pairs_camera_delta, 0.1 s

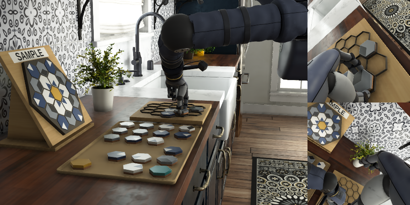R 92 -327 1296, 0 98 21, -96 -6 28, 96, tips 15 -12 123, 21 106 124, 4 106 125, -13 107 122, -28 104 102. L 98 23 1451, 0 98 21, -24 21 -95, 41, tips 15 -18 124, 24 -74 125, 7 -75 125, -11 -42 56, -22 -42 51. Camera 1283, 0 -98 -21

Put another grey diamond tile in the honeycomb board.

R: position x=+0 y=+0 z=+0 | L: position x=+0 y=+5 z=+1 rotation rx=+0.0 ry=-0.1 rz=+0.0 grip=-14 thumb thumb_x=+0 thumb_y=-3 thumb_z=+0 index index_x=+0 index_y=+2 index_z=+0 middle middle_x=+0 middle_y=+2 middle_z=+0 ring ring_x=+0 ring_y=+0 ring_z=+0 little little_x=+1 little_y=+1 little_z=+0
